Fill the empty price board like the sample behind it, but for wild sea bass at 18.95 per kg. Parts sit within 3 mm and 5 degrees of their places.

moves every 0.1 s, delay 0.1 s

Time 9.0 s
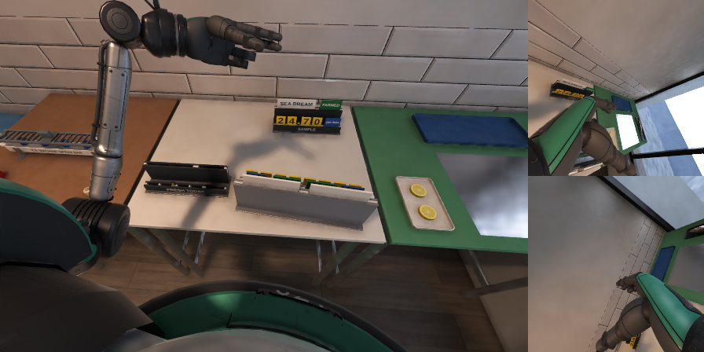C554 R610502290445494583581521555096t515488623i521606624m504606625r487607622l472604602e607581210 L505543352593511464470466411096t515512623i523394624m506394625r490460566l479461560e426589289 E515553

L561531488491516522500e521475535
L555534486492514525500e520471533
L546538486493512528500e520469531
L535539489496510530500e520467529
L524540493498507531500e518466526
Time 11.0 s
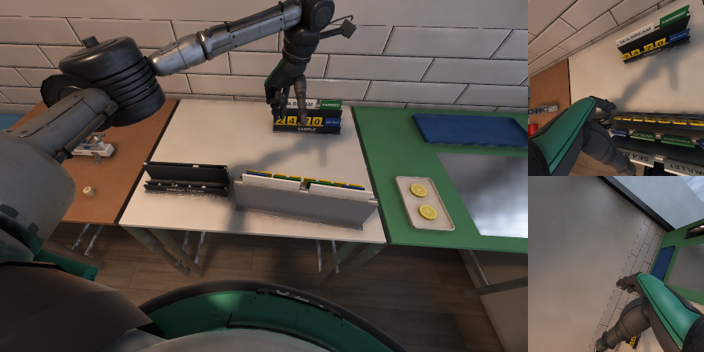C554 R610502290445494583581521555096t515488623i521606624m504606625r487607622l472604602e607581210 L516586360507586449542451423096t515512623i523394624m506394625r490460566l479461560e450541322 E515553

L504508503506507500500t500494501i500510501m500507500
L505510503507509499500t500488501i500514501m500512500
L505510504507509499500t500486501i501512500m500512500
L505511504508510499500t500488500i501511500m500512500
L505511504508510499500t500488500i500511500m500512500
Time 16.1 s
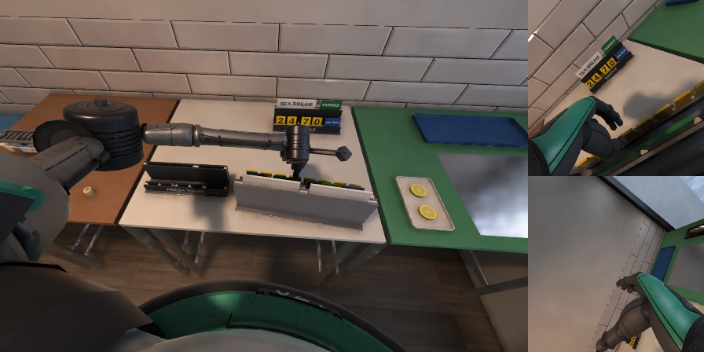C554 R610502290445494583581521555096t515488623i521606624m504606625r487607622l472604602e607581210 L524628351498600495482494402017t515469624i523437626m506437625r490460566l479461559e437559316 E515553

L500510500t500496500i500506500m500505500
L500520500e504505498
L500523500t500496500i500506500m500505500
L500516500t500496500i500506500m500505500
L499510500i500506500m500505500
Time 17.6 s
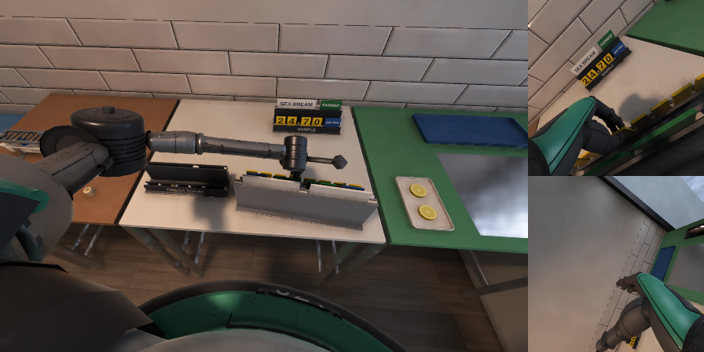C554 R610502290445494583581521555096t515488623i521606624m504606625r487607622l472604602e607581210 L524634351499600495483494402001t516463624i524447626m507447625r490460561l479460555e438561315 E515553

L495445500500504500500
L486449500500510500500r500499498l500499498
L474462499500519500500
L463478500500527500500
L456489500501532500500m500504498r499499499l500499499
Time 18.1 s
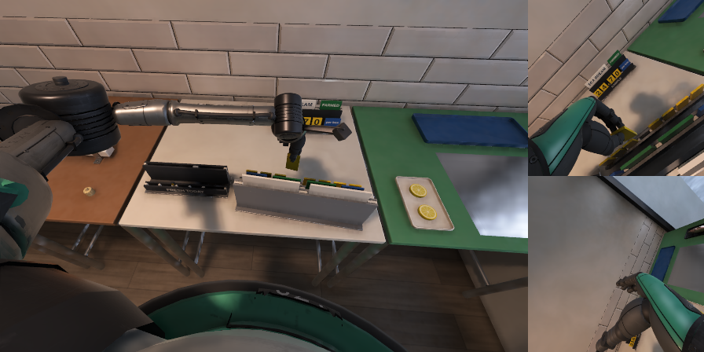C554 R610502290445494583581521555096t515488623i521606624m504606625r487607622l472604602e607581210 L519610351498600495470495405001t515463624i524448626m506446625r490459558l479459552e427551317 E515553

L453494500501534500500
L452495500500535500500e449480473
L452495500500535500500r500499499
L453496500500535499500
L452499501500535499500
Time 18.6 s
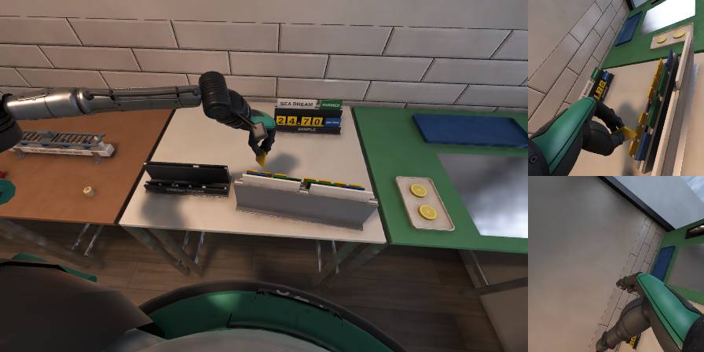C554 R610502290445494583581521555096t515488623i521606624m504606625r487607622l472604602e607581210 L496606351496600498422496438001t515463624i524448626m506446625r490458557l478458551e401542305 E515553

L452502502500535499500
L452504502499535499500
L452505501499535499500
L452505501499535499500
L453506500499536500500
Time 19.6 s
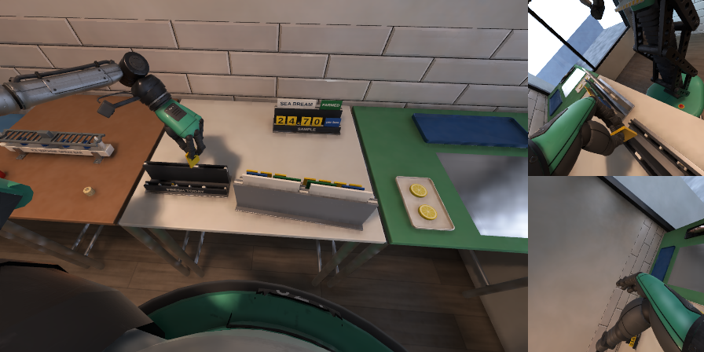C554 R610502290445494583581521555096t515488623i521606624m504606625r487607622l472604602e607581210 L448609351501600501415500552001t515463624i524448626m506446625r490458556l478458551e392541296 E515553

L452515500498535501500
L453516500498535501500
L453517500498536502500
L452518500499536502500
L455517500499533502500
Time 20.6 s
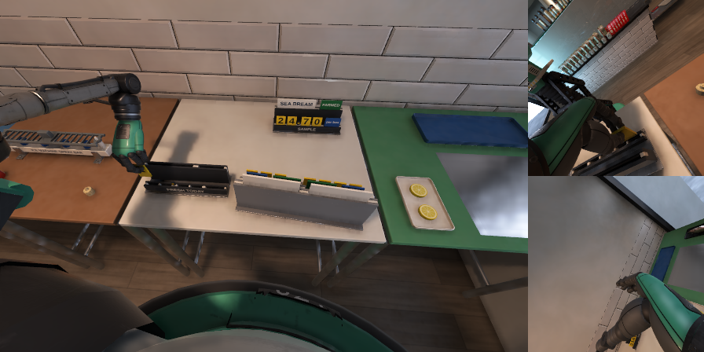C554 R610501290445494583581521555096t515488623i521606624m504606625r487607622l472604602e607581210 L407624351501600497504503600001t515463624i524448626m506446625r490457556l478458551e400546303 E515553

hold
hold
hold
hold
hold
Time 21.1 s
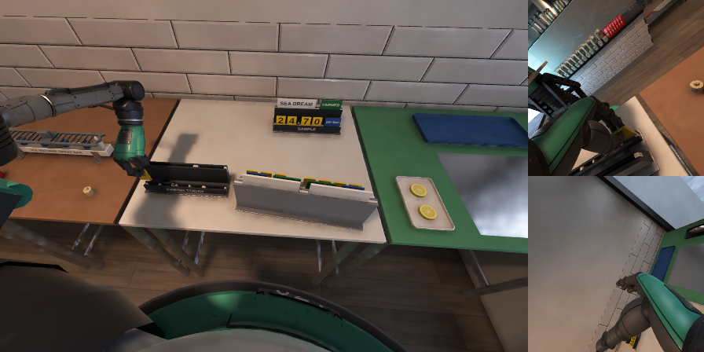C554 R610501290445494583581521555096t515488623i521606624m504606625r487607622l472604602e608581210 L406627351499600497507503600001t515463624i524448626m506446625r490457556l478458551e401546304 E515553

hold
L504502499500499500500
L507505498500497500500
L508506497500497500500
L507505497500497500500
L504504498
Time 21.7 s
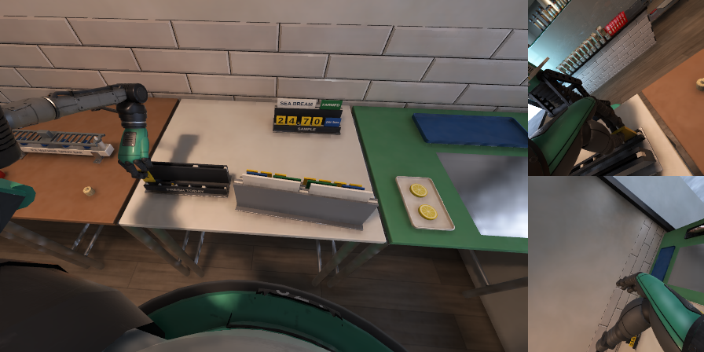C554 R610501290445494583581521555096t515488623i521606624m504606625r487607622l472604602e607581210 L408629350499600497503503600001t515463624i524448626m506446625r490457556l478458551e401547304 E515553

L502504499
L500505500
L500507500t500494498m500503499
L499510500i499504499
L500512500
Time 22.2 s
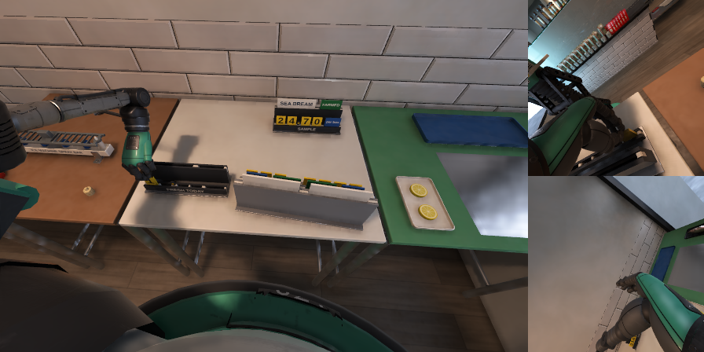C554 R610501290445494583581521555096t515488623i521606624m504606625r487607622l472604602e607581210 L409632350499600497502503600000t516459623i523450625m506450624r490457556l478458551e402548304 E515553

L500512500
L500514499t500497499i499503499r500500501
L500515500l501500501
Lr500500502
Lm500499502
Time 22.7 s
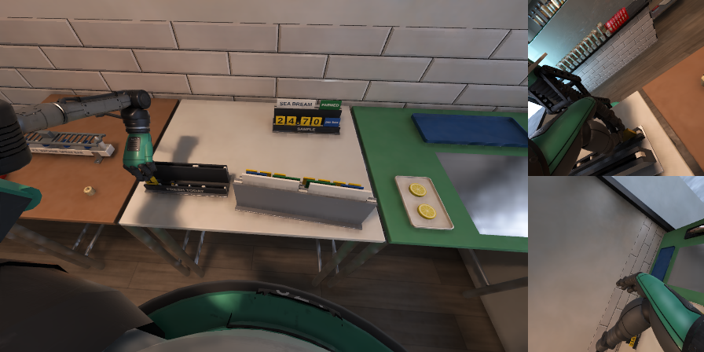C553 R610502290445493583581521555096t515488623i521606624m504606625r487607622l472604602e607581211 L409633351500600498502502600000t516458622i523449626m506451622r490457557l478458552e402550306 E515553

hold
hold
L499503499t500499500i500502499m500498502r500501501l501501501
L500492499t499504501i500496500m501493503r500502503l501501503
L501479500499499500500t499509502i501492500m501488503r500502506l500501504
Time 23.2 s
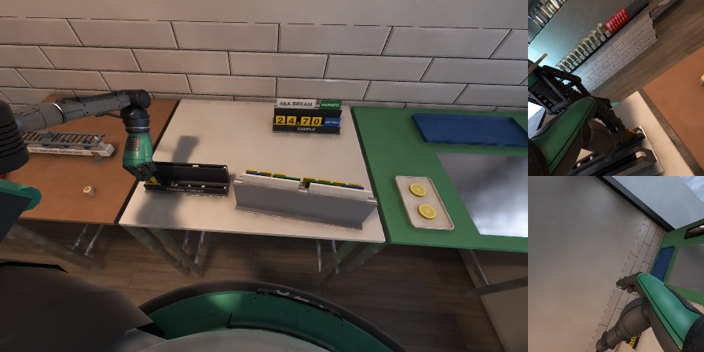C553 R610502290445494583581521555096t515488623i521606624m504606625r487607622l472604602e607581210 L409633350500600497502503600000t516459623i524450625m506450623r490458558l479459553e402549305 E515553

L504468500500496500500t499510501i501490500m500488501r500500504l500501503
L513466500501488500500t500507501i500491500m500492501r500500504
L522469500501479500500l500500502e493488497
L530473501500472500500l500500502
L533476502500469500500r500500502
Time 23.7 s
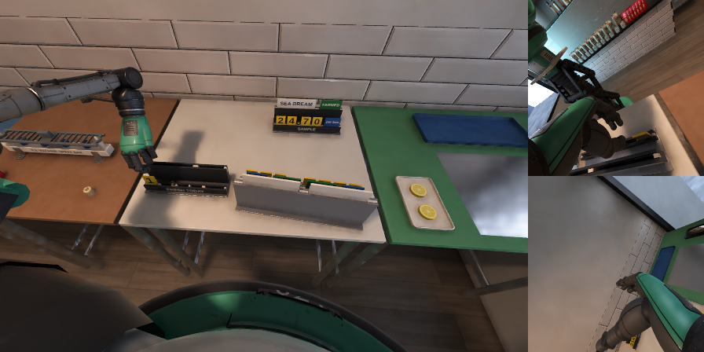C554 R610501290445494583581521555096t515488623i521606624m504606625r487607622l472604602e607581210 L415618350499600498482502598017t515469624i524438625m506437626r490459565l479460557e398544302 E515553

L535479502500467499500r500501501l500500501
L535479502501466499500l500500501
L536480501501466499500
L536483501501466500500l500501501
L536488501500466500500
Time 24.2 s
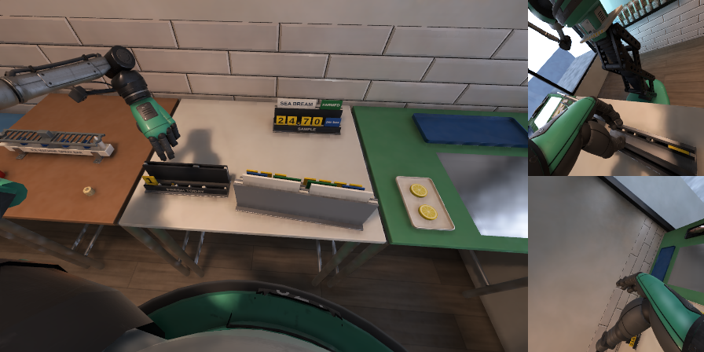C554 R610501290445494583581521555096t515488623i521606624m504606625r487607622l472604602e607581210 L433608351499600499431500573017t515469625i524437625m506437626r490460566l478460559e393541297 E515553

L536492502501466500500
L536495502501466499500e490492489
L535498503501466500500
L536499502501466500500
L536501502501466500500
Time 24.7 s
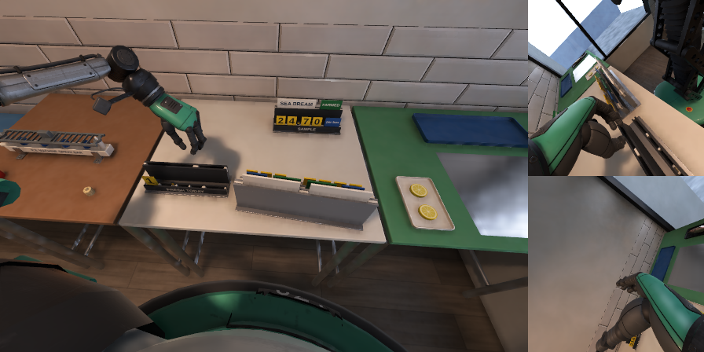C554 R610501290445494583581521555096t515488623i521606624m504606625r487607622l472604602e607581210 L451605352498600499402498522017t515469625i524437625m506437626r490460566l478461560e389538292 E515553

L536501502501466500500
L536501502501466500500
L537503502501467500500
L537506502501467500500
L537510502500467500500
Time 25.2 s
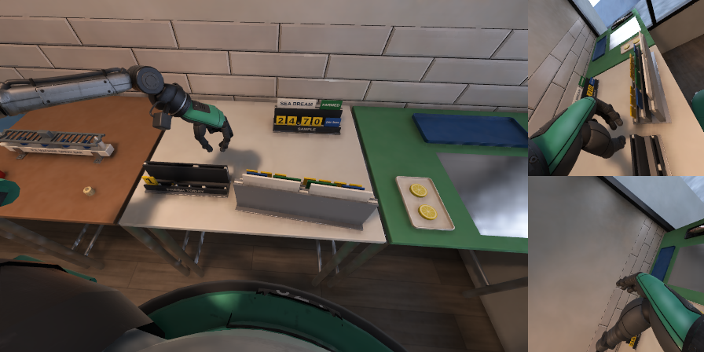C554 R610501290445494583581521555096t515488623i521606624m504606625r487607622l472604602e607581210 L469606353497600498407496464017t515469625i524437625m506437626r490460566l478461560e388538291 E515553

L537514502500466500500
L537518502500466500500
L537521502501466501500
L537522502501467501500
L535522503501468500500e540520527
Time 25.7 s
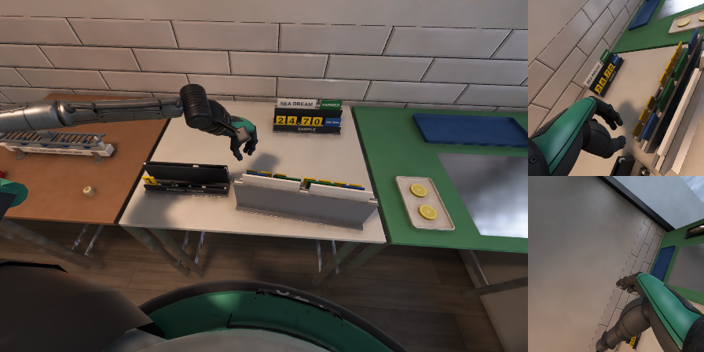C554 R610501290445494583581521555096t515488623i521606624m504606625r487607622l472604602e607581210 L488614354497600496442495418017t515469625i524437625m506437626r490460566l478461560e397543301 E515553

L531521503500471500500
L526519502500475501500
L518522500500483501500
L510523500501490500500
L503516500
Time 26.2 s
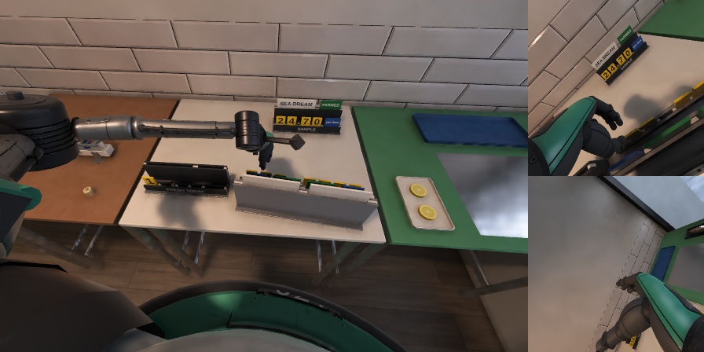C554 R610502290445494583581521555096t515488623i521606624m504606625r487607622l472604602e607581210 L500625355498600494480494402017t515469625i524437625m506437626r490460566l478461560e415553311 E515553

L501506500500499500500
hold
hold
hold
L500512500t500495500i500505500m500506500
L500523500
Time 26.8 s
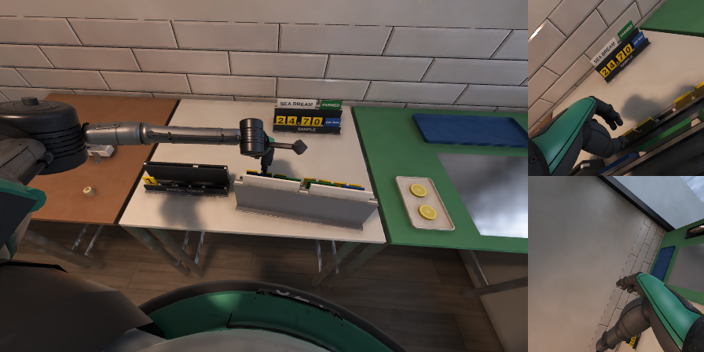C554 R610502290445494583581521555096t515488623i521606624m504606625r487607622l472604602e607581210 L501628355498600494483494402017t515469625i524437625m506437626r490460566l478461560e417556311 E515553

L500526499t500495500i500505500m500506500
L500518500t500495500i500505500m500506500
L500510501t500495500i500505500m500506500
Lt500495500i500505500m500505500
Lt500497499i500501500m500502499
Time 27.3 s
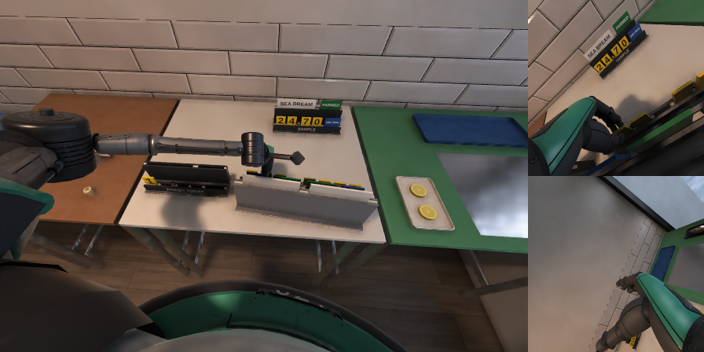C554 R610502290445494583581521555096t515488623i521606624m504606625r487607622l472604602e607581210 L501637355498600494482494402003t515463625i524445626m506446626r490460566l478461560e419560310 E515553

Lt501492497i499502499m500503498r500499499l501500499
Lt501489496i499503498m499504497r500500497l501500497
Lm499505497
Li499505498m499506497r500500497l501500497
L500492499r500500497l501499497
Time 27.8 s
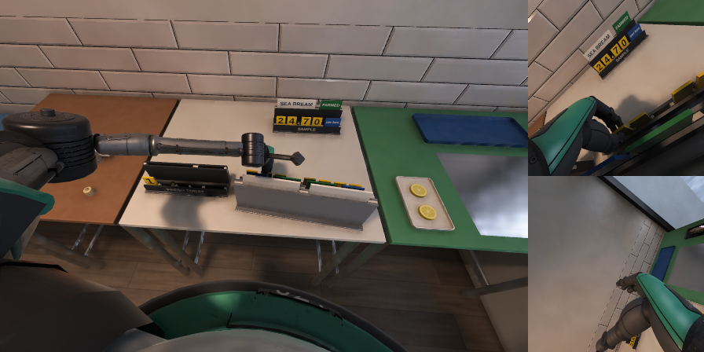C554 R610502290445494583581521555096t515488623i521606624m504606625r487607622l472604602e607581210 L501637355498600495482494402001t515462625i524445625m506446626r490460563l479461557e419560310 E515553

L500479499e496489503
L500463500r500500497l500500498e493482504
L499450500r500500497l500500498e491479504
L496445500500504500500e486477501
L490449499500511500500
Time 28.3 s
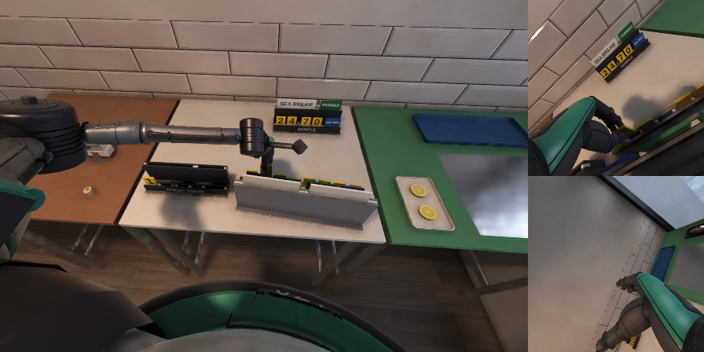C554 R610502290445494583581521555096t515488623i521606624m504606625r487607622l472604602e607581210 L501624355498600495483495402001t515462625i524446625m506446626r491460559l479461554e417554311 E515553

L482461499500519500500r499499498l500499499
L474478498500527500500
L469490498500532500500
L467494498501535499500m500505498r500498499l500499499
L467495498501535499500
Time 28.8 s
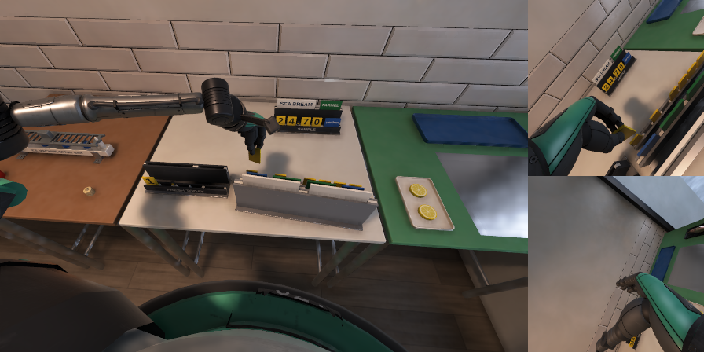C554 R610502290445494583581521555096t515488623i521606624m504606625r487607622l472604602e607581210 L492608354496600496449495414001t515462625i524446625m506447626r490459557l479459552e402544305 E515553

L467496498501535499500
L467497498500535500500
L467499499500535500500
L467502499500535499500
L467504499500535499500
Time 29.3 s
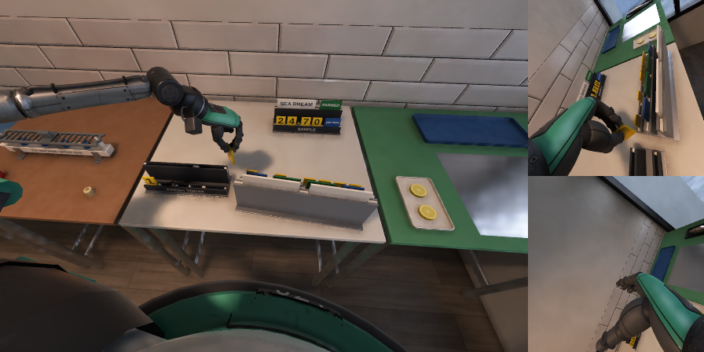C554 R610502290445494583581521555096t515488623i521606624m504606625r487607622l472604602e607581210 L475606353496600499409496459001t515462625i524446625m506446626r490458556l478459551e390539294 E515553

L467505498500536499500
L468505498499536499500
L468506497499536499500e507502509
L468506498499536499500
L468507498500536500500
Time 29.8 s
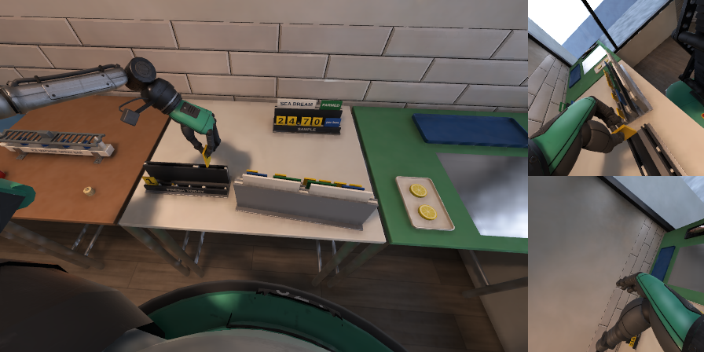C554 R610502290445494583581521555096t515488623i521606624m504606625r487607622l472604602e607581210 L459608352499600500402499519001t515462625i524446625m506446626r490458556l478459551e390541294 E515553

L467508497500535500500
L467510497499535500500
L467512498499536501500
L468514498499536501500
L468516498499536501500e515505514
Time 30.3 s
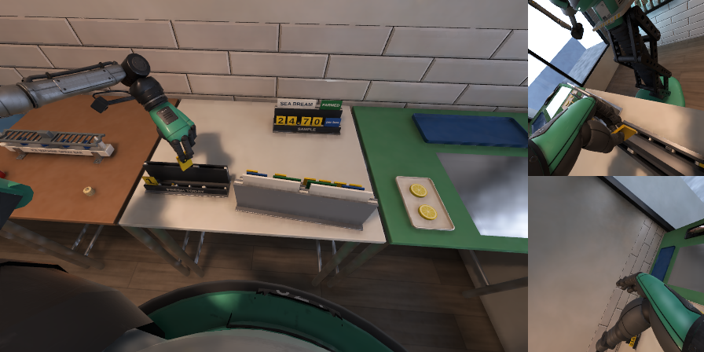C554 R610502290445494583581521555096t515488623i521606624m504606625r487607622l472604602e607581210 L442612351502600500431502572001t515462625i524446625m506446626r490458556l478459551e395543299 E515553

L467517498499536502500e514504513
L467517499499536502500e512503510
L469517498499533502500e509503507
L473515498499529502500
L479516499499523501500
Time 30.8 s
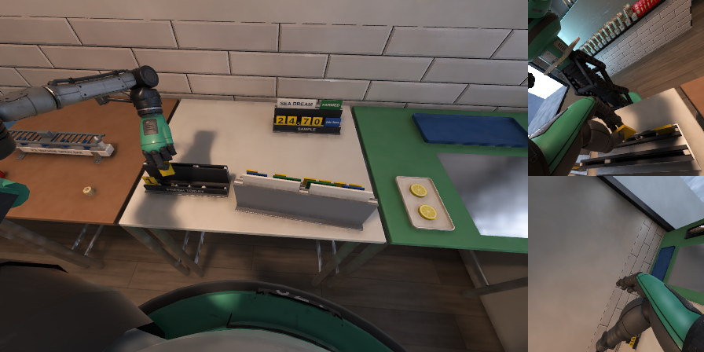C554 R610502290445494583581521555096t515488623i521606624m504606625r487607622l472604602e607581210 L426620350501600497484503599001t515462625i524446625m506446626r490458556l478459551e401545304 E515553

L487522500500515501500
L493520500500508501500
L498511500
L500503500
hold
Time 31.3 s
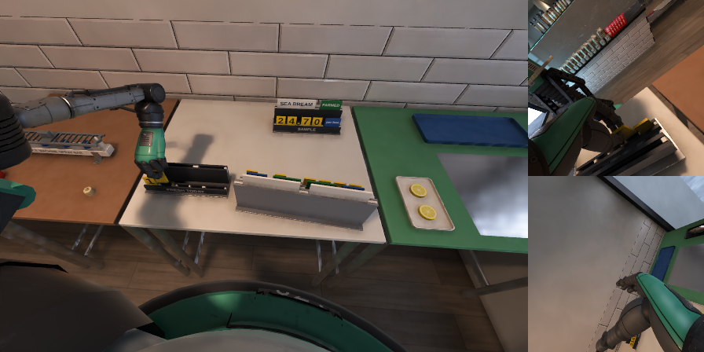C554 R610502290445494583581521555096t515488623i521606624m504606625r487607622l472604602e607581210 L420629350500600496508504600001t515462625i524446625m506446626r490458556l478459551e403548305 E515553

hold
hold
hold
L501502499502502499500
L502505498503503498500
L501508498503503499500
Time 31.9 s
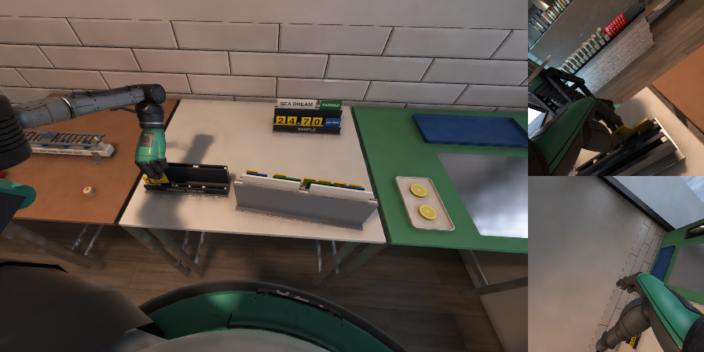C554 R610502290445494583581521555096t515488623i521606624m504606625r487607622l472604602e607581210 L420629350500600497508503600001t515462625i524446625m506446626r490458556l478459551e403548305 E515553

L500510499
L500512500
L500512500
L500511500
L500509500
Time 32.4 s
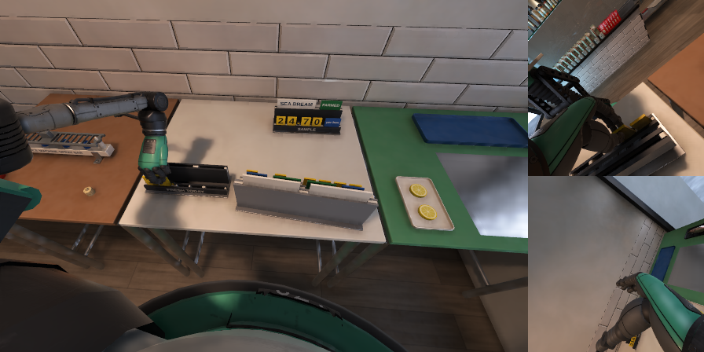C554 R610502290445494583581521555096t515488623i521606624m504606625r487607622l472604602e607581210 L420634349501600499511500599001t515462625i524446625m506446626r490458556l478459551e403550305 E515553

L500505500
hold
hold
Lt501492498i499503499m500504498
L500499500t500497499i500501499m500501499
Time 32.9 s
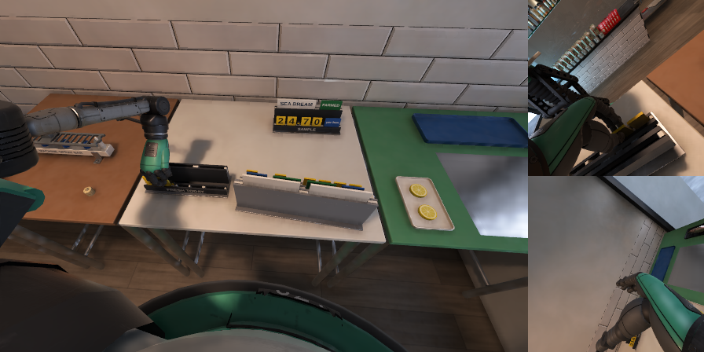C554 R610502290445494583581521555096t515488623i521606624m504606625r487607622l472604602e607581210 L420637349501600500511500599001t515462625i524446625m506446626r490458556l478459551e404551305 E515553

L500497499t500501500i500499500m500499500
L500493499t500501500i500499500m500499500
L502482499500498500500t500502500i500498500m500498500
L505471500500495500500t500502500i500497500m500498500
L516467499500488499500t500505500i500494500m500493500r500501501l500501501
L528470499500479499500t500505500m500493500r500503503l501502503e495488500
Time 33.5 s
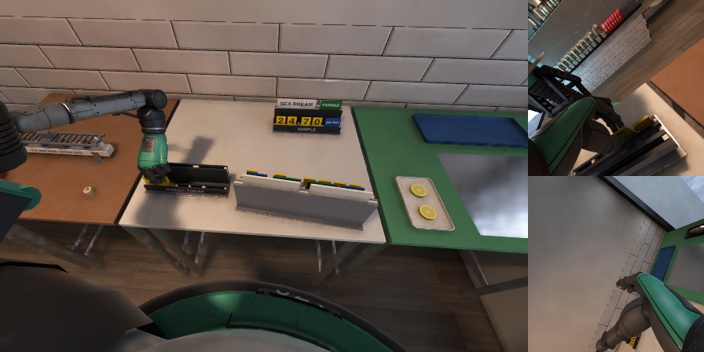C554 R610502290445494583581521555096t515488623i521606624m504606625r487607622l472604602e607581210 L421630349501600500508500600006t515464625i524443625m507444626r490458556l478459551e402548304 E515553

L537474500500472500500i500496500r500501506l500502505e496491498
L542475500500467500500r500501505e496495498
L544476500500465500500m500500499l500500502e495495497
L545476500500465499500r500500502l501500502
L545479500501465499500r500500502
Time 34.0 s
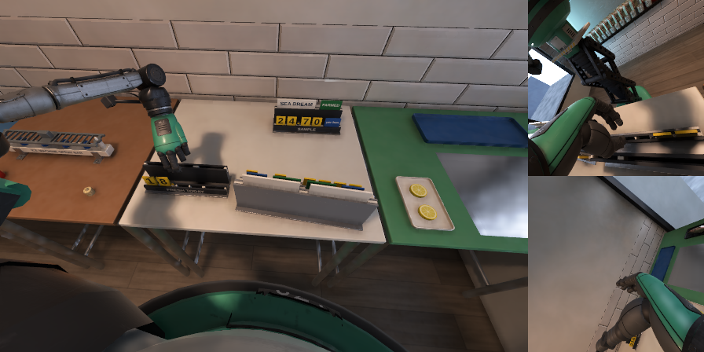C554 R610502290445494583581521555096t515488623i521606624m504606625r487607622l472604602e607581210 L439617349500600501462499592017t515469625i524437625m507437626r490460562l478461556e399544302 E515553

L545482499501465499500r500500502
L545486499500465500500r500500502l500500502
L545490500500465500500r500500502
L546494501500465499500
L546498501501465499500
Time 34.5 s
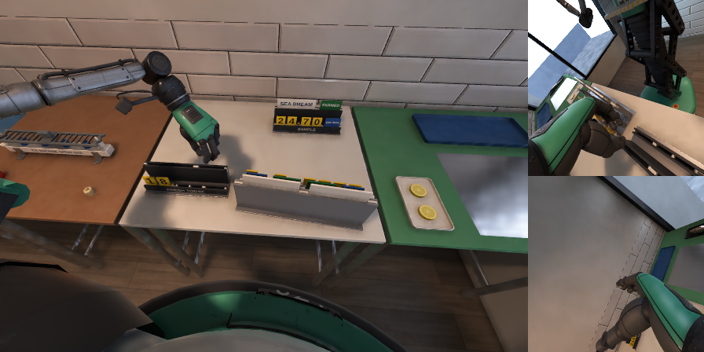C554 R610502290445494583581521555096t515488623i521606624m504606625r487607622l472604602e607581210 L461608349498600501416497554017t515469625i524437625m507438625r490460565l479461559e396542300 E515553

L545499500501466500500e500497501
L545499499501466500500e503496504
L545499500501465500500e506496507
L546499500500465499500
L546502500500465499500
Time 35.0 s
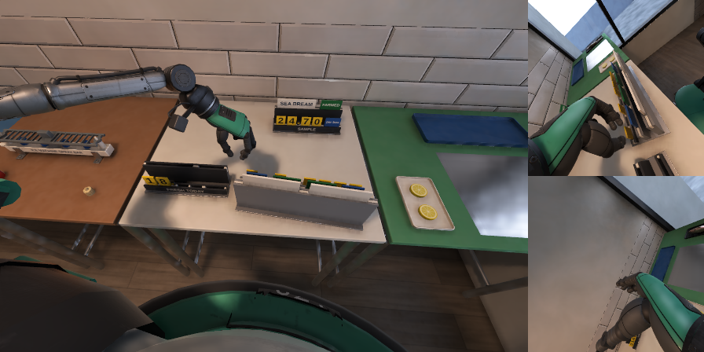C554 R610501290445494583581521555096t515488623i521606624m504606625r487607622l472604602e607581210 L484607349495600500400495497017t515469625i524437625m507438625r490460566l479461559e397541301 E515553

L546504500500466500500
L546508500501466500500
L546512501501465500500
L547517500501465500500
L547519501500465500500
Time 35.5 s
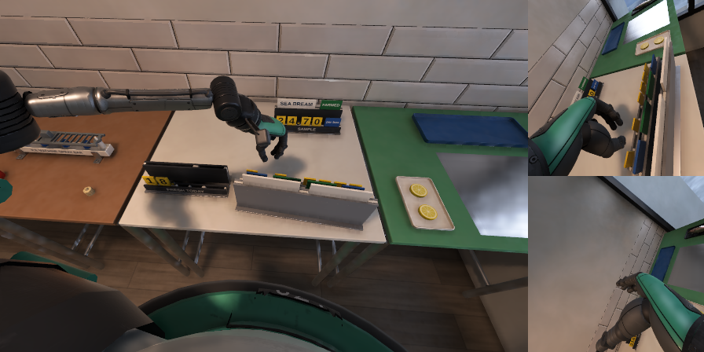C554 R610501290445494583581521555096t515488623i521606624m504606625r487607622l472604602e607581210 L506610349495600497420494441017t515469625i524437625m507438625r490460566l479461559e409544310 E515553

L546521501500466500500
L544522500500466500500
L540520500501469500500e558519507
L534518500501474500500
L523521500501483501500
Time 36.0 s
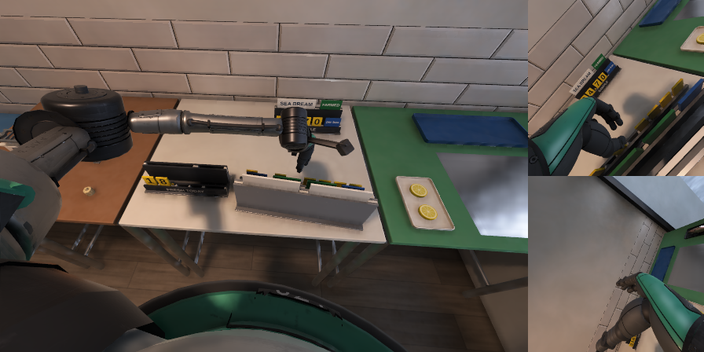C554 R610501290445494583581521555096t515488623i521606624m504606625r487607622l472604602e607581210 L528620349498600494466493406017t515469625i524437625m507438625r490460566l479461559e437555317 E515553

L512524499500490501500
L504517500
hold
hold
hold
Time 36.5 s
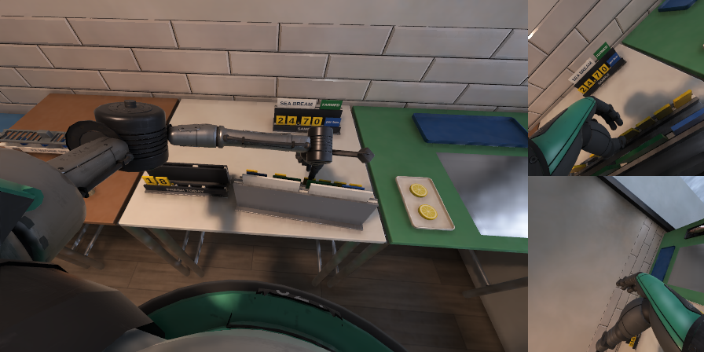C554 R610501290445494583581521555096t515488623i521606624m504606625r487607622l472604602e607581210 L535628349498600494483493402017t515469625i524437625m507438625r490460566l479461559e448560316 E515553

hold
L501510500501500500500t500496499i500502500m500502500
L501520500t500494499i500505500m500504500
L500523499t500494500m500504500
L500517500i500505500m500504500
